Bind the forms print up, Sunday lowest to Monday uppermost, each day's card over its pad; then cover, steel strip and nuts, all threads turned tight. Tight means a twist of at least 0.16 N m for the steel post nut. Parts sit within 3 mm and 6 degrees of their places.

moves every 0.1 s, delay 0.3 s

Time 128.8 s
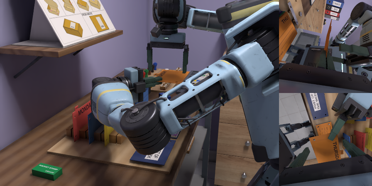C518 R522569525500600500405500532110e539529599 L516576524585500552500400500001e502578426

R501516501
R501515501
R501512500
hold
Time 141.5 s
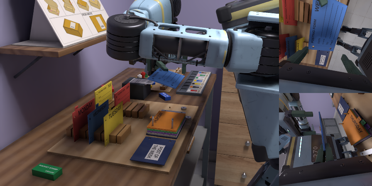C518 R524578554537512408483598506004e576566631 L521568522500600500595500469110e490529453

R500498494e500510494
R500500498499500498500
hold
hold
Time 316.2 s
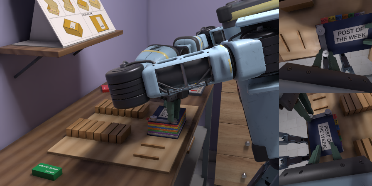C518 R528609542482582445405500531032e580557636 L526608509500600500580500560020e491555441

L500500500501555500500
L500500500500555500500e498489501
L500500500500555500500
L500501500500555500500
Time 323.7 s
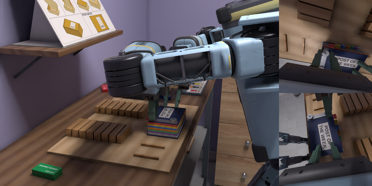C518 R528609542482582445405500531032e580558636 L509608514500600500530500595022e490549440

L500501500500513500500
L500501500500535500500e500494501
L500501500500549500500
L500501500500554500500
L500501500500555500500
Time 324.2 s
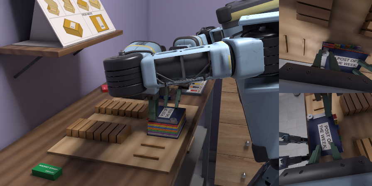C518 R528609542482582446405500531032e580557636 L509608514500600500544500590021e490548441

L500501500500555500500e499493501
L500501500501554500500
L500501500501554500500
L500501500500555500500
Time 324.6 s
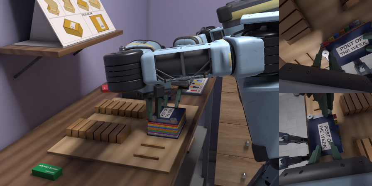C518 R528609542482582445405500531032e580557636 L509608514500600500596500530021e490546441

L500501500500555500500e499493502
L500501500500555500500
L500501500500555500500
L500501500500554500500
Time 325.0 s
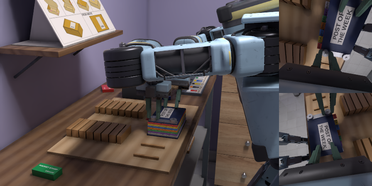C518 R528609542482582445405500531032e580557636 L509608514500600500587500450021e489543441

L500501500500554500500e499494501
L500501500500555500500
L500501500500555500500
L500501500500555500500
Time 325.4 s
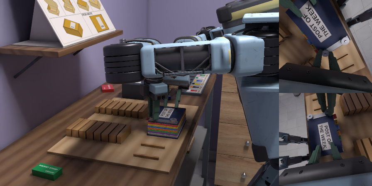C518 R528609542482582445405500531032e580557636 L509608514500600500522500402021e489541442

L500501500500555500500e500494501
L500501500500553500500
L500500500500552500500
L500500500500540499500
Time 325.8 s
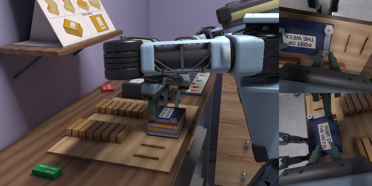C518 R528609542482582446405500531032e580557636 L509608514500600500435500424022e489539442

L500500500500520499500
hold
hold
L500500500501521500500
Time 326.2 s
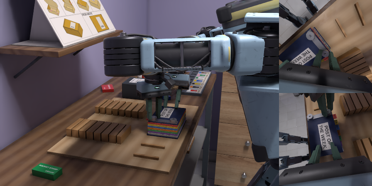C518 R528609542482582446405500531032e580557636 L509608514500600500405500468021e489539442

L500500500501540500500e500495500
L500500500500530500500
L500500501500512500500
hold
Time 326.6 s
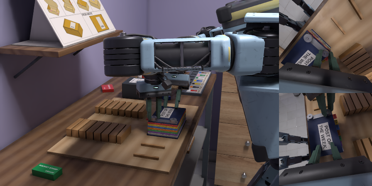C518 R528609542482582446405500531032e580557636 L509608514500600500400500490022e489538442

hold
hold
hold
hold
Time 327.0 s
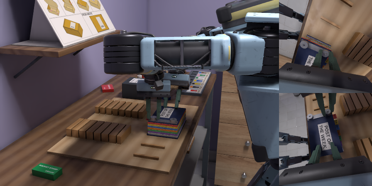C518 R528609542482582446405500531032e580557636 L509608514500600500400500508022e489537442

hold
hold
L501500501500501500523
hold
hold
L499500500
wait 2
R500498501 L500497500
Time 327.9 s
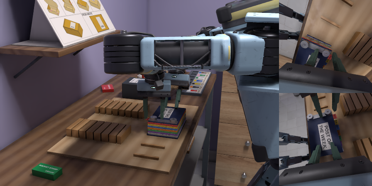C518 R528609542482582446405500531032e580557636 L510608515500600500400500509045e489537443

R500492502 L500491500
R503483507 L499483497500499500500
R509475517 L499476491500496500500
R515471527e530477516 L499475479500492500500
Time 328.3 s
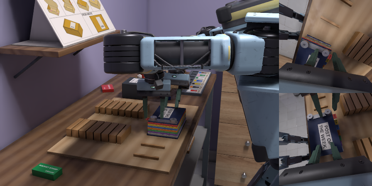C518 R528608543482582446405500531032e580557637 L510606515500600500400500509045e489536442

R518470533e539475517 L498478465500487500500
R519471535 L496481455499483500500
R519472535 L496482452499482500500
R516476530 L496483455500483500500
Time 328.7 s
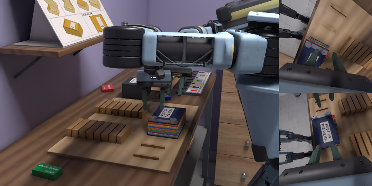C518 R534596553482582446405499532032e593548643 L509596506500600501400500497045e490531432

R510484520 L497485459500485500500e519491455
R505492510 L497489470499489500500
L498495484499494499500
R500501501 L499499495
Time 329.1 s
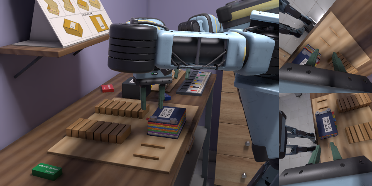C518 R541585566482582446405499531032e609541646 L507588486499600501404500471045e497527410

hold
hold
R500500500 L500500500
hold
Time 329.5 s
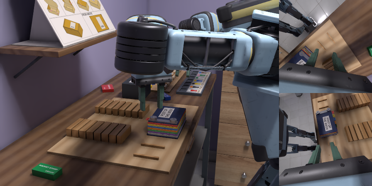C518 R542585567482582446405500531032e610541646 L506587482500600500406500466045e499527405

hold
hold
hold
hold
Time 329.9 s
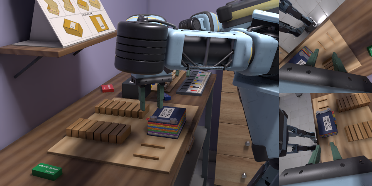C518 R542585567482582446405500531032e610541646 L506586481500600500406500466045e499527405

hold
hold
hold
hold
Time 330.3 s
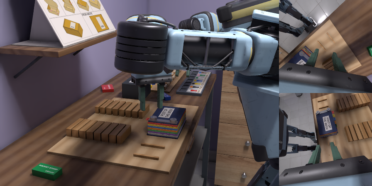C518 R542585567482582446405500531032e610541646 L506586481500600500406500466045e499527405

done
